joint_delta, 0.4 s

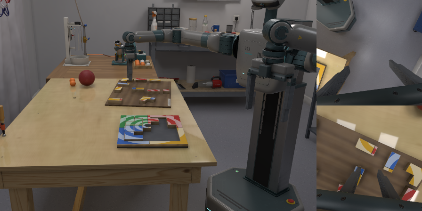R joints 92 92 -92 83 -89 90 14, 421 -749 92, 0 2 -100, -39 -92 -1, 53. L joints 110 58 -94 91 101 -102 34, 603 425 259, 0 0 -100, 0 100 0, 128. Torso joints 598. Base. Camera 1484 1032 620, -56 -76 -33, -81 58 2

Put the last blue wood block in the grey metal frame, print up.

R473482505349500480501500
